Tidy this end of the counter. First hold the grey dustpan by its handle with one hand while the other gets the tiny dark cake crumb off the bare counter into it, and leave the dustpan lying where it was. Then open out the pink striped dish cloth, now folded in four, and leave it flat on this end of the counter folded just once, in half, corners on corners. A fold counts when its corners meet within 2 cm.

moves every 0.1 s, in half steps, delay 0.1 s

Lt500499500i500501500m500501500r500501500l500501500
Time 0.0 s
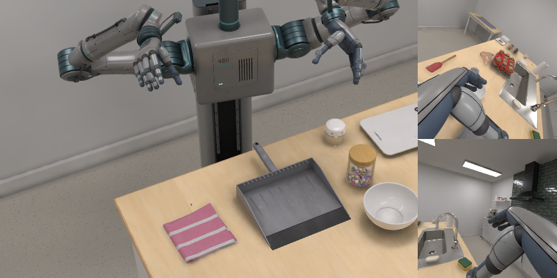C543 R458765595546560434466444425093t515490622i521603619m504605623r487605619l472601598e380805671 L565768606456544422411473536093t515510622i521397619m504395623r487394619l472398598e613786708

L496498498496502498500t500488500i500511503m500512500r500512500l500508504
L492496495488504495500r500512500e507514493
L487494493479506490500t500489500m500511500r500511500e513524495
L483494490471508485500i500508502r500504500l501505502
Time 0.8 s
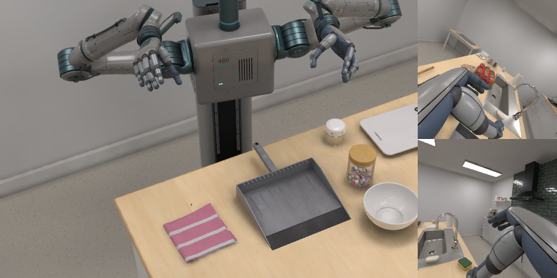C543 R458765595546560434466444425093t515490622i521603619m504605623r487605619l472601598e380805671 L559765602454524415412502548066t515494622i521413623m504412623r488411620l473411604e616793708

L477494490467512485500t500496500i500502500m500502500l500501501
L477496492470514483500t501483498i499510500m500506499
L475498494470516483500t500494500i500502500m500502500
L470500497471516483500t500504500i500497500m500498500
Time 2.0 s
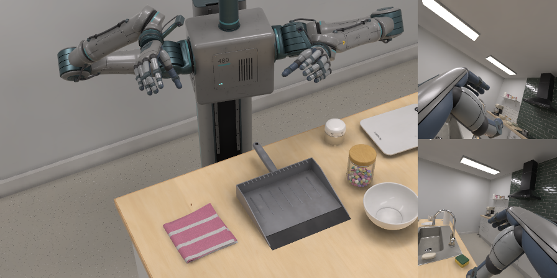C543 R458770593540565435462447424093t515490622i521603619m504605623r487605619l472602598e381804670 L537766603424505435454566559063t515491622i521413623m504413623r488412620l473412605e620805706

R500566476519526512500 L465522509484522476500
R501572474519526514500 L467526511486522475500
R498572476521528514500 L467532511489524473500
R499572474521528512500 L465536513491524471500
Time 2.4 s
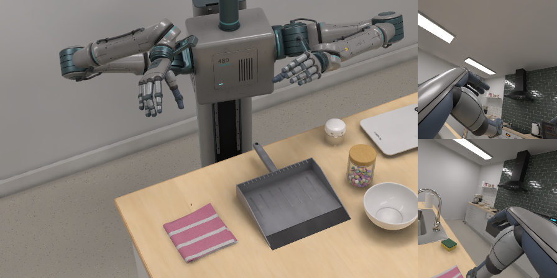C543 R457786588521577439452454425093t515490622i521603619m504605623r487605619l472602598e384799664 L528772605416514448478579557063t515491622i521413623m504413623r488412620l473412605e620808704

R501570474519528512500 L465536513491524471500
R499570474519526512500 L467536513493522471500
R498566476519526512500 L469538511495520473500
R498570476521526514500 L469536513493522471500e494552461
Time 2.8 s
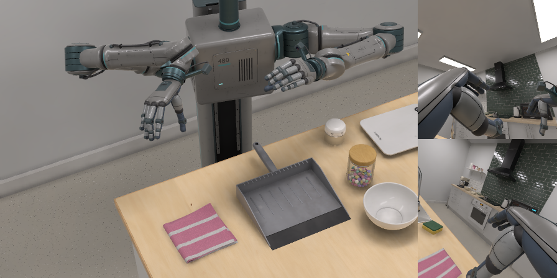C543 R456802583502586449441460430093t515490622i521603619m504605623r487605619l472602598e391791658 L521781608413530460505584554063t515491622i521413623m504413623r488412620l473412605e620817698

R499572474521526514500 L473540511493522469500
R499572472521528512500 L475542512493520469500
R499572472521528512500 L477546510495518467500
R499570474519526512500 L481550508497514466500
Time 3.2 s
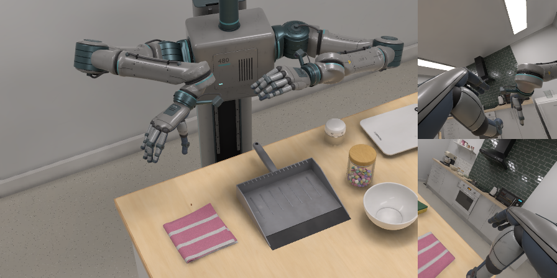C543 R455818578485592464431464437093t515490622i521603619m504605623r487605619l472602598e402784650 L516791611418549471532582547063t515491622i521413623m504413623r488412620l473412605e618822692

R498560478517522512500 L483552508500512464500
R498544484513516509500 L485552509500512464500
R499528490508510505500 L487552507498512462500
R498514496 L489554507498512462500
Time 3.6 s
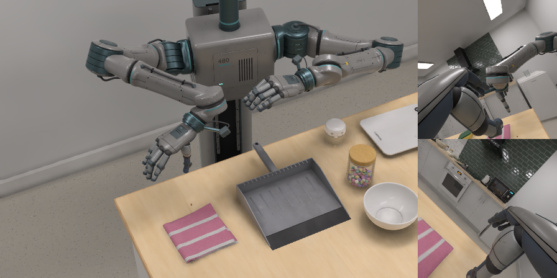C543 R455828574475594476425466443093t515490622i521603619m504605623r487605619l472602598e410782644 L513803613432569477557570542063t515491622i521413623m504413623r488412620l473412605e617819688

R498502498500502500500 L491554507498510462500
L491550505500508464500
L496548502498504464500e490486479
L500548500498502464500e490484481
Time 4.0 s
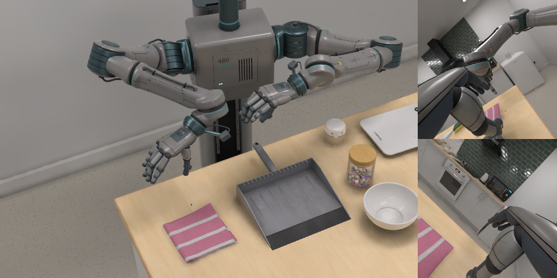C543 R455828574475594477425466444093t515490622i521603619m504605623r487605619l472602598e411782644 L512816614453586480577551537063t515491622i521413623m504413623r488412620l473412605e615816684

L504546498496500463500e488482481
L508544497496498461500e490480483
L511544495496496461500
L511544493494494461500
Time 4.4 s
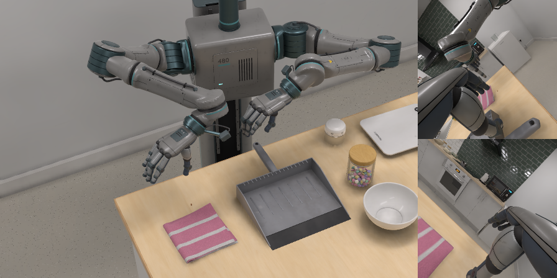C543 R455828574475594477425466444093t515490622i521603619m504605623r487605619l472602598e411782644 L514826613479595477588529538063t515491622i521413623m504413623r488412620l473412605e613812680

L511544493494494461500
L509542495496496463500
L507538495495496469500
L506530497496496476500
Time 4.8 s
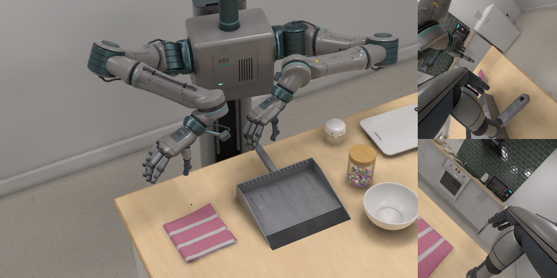C543 R454828574475594477425466444093t515490622i521603619m504605623r487605619l472602598e411782644 L517836611505596473591506540063t515491622i521413623m504413623r488412620l473412605e610807676

L504520498498498484500
hold
hold
hold
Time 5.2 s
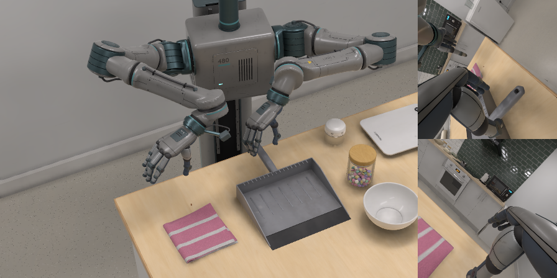C543 R455828574475594477425466444093t515490622i521603619m504605623r487605619l472602598e411782644 L518838611513595472591500541063t515491622i521413623m504413623r488412620l473412605e609806675

L504514502t500495500i500509500m500505500r500510500l500504501e504516500
L505530507i500510500
L505536507500498500500m500505500r500504500l500508502
L504538504i500501500m500505500r500503500
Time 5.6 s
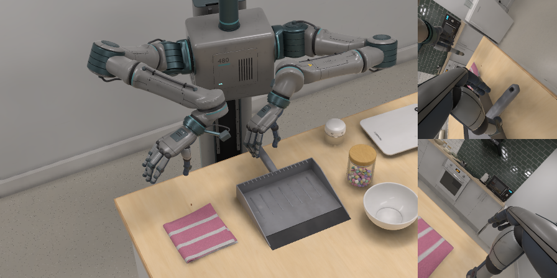C543 R455828574475594477425466444093t515490622i521603619m504605623r487605619l472602598e411782644 L519843612513595472591500542052t515487622i521422623m504418623r488420620l473417606e610809676

L502534504i500501500m500505500l500501500
L500530502t500498500l500501500
L500516500t500496500
Lt500498500i500502500
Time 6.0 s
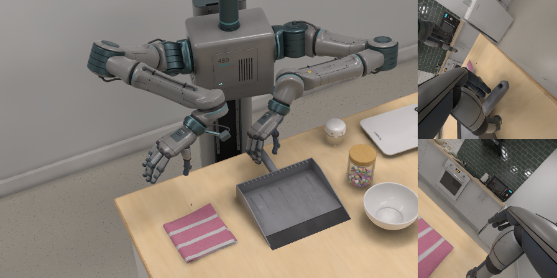C543 R455828574475594477425466444093t515490622i521603619m504605623r487605619l472602598e411782644 L519849612513595472591500542047t515485622i521423623m504422623r488422620l473420606e611811676

L500500500t500488498i500507499m500504499
Lt499498500i500499500m500501500
Lt500497500i500505500m500505500r500506500l500513501
Lt500498500
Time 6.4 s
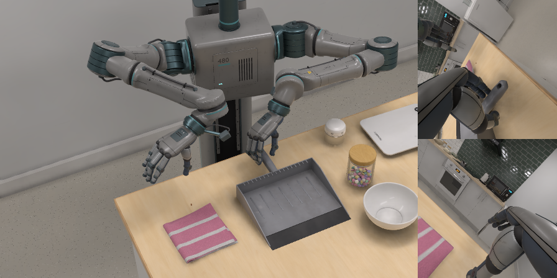C543 R455828574475594477425466444093t515490622i521603619m504605623r487605619l472602598e411782644 L519849612513595472591500542039t515479622i521426623m504425623r488424620l472423607e611811676

Lt500497500i500506500m500505500r500506500
Lt500497500i500506500m500505500r500506500l500506500
Lt500497500i500506500m500505500r500506500l500505500
Lt500497500i500506499m500505500r500507500
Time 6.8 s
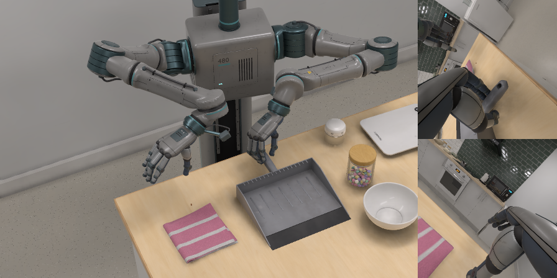C543 R455828574475594477425466444093t515490622i521603619m504605623r487605619l472602598e411782644 L519849612513595472591500542028t515476622i521434623m504432623r488432620l472435608e611811676

Lt500496500i500501500m500505500r500507500l500504500
Lt500502500m500505500r500506500
Lm500505500r500507499l500503500
Lm500505500r500501499l500503500
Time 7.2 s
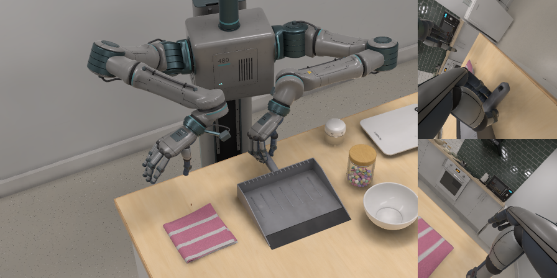C543 R455828574475594477425466444093t515490622i521603619m504605623r487605619l472602598e411782644 L519849612513595472591500542024t515476622i521435623m504438623r488439620l472440608e611811676

Lm500505500l500503500
Lm500505500l500503500
Lt500497500i500503500m500500499l500501500
Lt501483496i500511498m500503498r500501500
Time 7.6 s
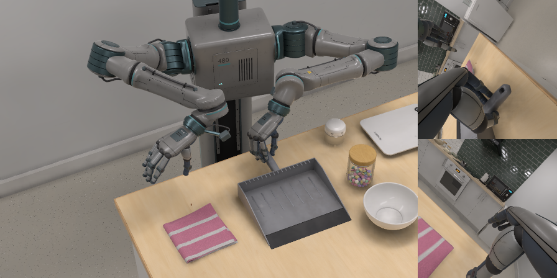C543 R455828574475594477425466444093t515490622i521603619m504605623r487605619l472602598e411782644 L519849612513595472591500542024t515477622i521435623m504442623r488439619l472443608e611811676

Lt503469489i500518495m500506496r500503499
Lt504464483i499520493m501512494r500504499
L502500502500502500500t504466484m501514494r501505498
L508500517500510500500t504465484i499520493m501516494l500502500
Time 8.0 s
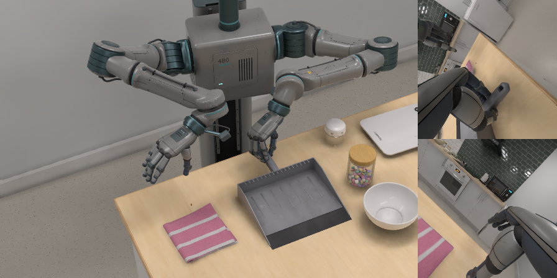C543 R454828574475594477425466444093t515490622i521603619m504605623r487605619l472602598e411782644 L519849612513595472591500541016t515471621i520441622m505440623r487440619l472442608e611811676

L517500534502518500500
L525500549502526500500m500516493
R502500502 L527500553500530500500t504465483r500502499
L527500553500532500500
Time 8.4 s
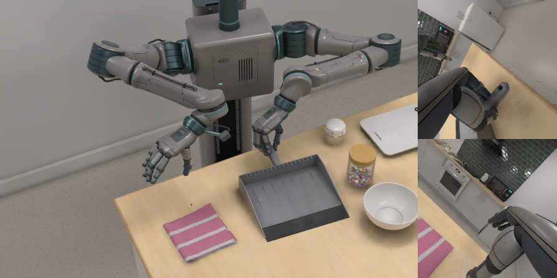C543 R455828574475594477425466444093t515490622i521603619m504605623r487605619l472602598e411782644 L524849621508595470597500524016t515472621i519441622m503441623r488442618l472444607e616813686

R500500500 L527500551502532500500
L526498547502532500500r500500501
L524498543502532500500
L524500541500532500500
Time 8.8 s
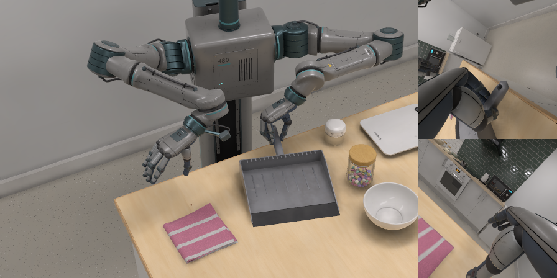C543 R455828574475594477425466444093t515490622i521603619m504605623r487605619l472602598e411782644 L529849632501595469600499501015t516472621i519441622m503442623r488442619l472444607e619816696

L522500540500532502500r500503499
L518500538502532502500
L515498534502532500500
L508498525502532500500e500506500
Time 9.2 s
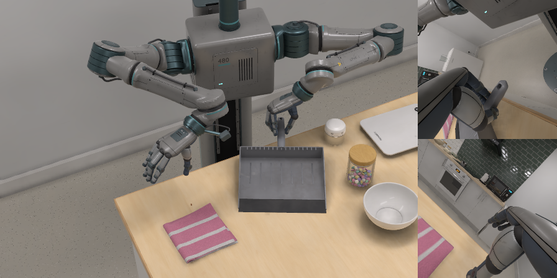C543 R455828574475594477425466444093t515490622i521603619m504605623r487605619l472602598e411782644 L533849640493595469597500477015t517472621i519441622m503442623r488443618l472444607e621817703

R500504500 L498500518502532500500t501465483e498508484
R508516503500498500500 L487502509502534500500
R515532508 L478500500500532500500
R523548512500496500500 L468500495500532500500
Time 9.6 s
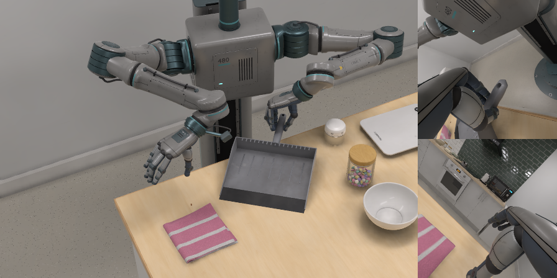C543 R456832575475594476425466443093t515490622i521603619m504605623r487605619l472602598e411783642 L531849643486595472589499454015t518472621i519440622m503442623r488444618l472444607e620818697

R525556512500494500500 L465500493502532500500
R523550512 L467500493502528500500t499465483i501521492
R515536508500496500500 L475500494500520502500
R508518505 L486500499500512502500
